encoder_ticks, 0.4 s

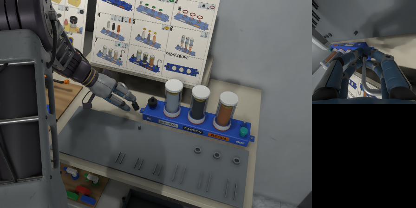R joints -28 46 96 -54 58 -2, 878 122 80, 26 -64 -73, 43 75 -50, 0, tips 18 -8 146, 18 6 146, -18 12 148, -18 -10 148. Torso joints 392. Camera 287 -162 748, 66 21 -72, 32 -95 2
1726,2572,3146,1432,2704,2024,0,18,-8,146,18,6,146,-18,12,148,-18,-10,148,392

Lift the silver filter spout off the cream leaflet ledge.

1778,2534,3157,1591,2680,2280,0,18,-6,145,18,2,145,-18,4,145,-18,-2,145,392
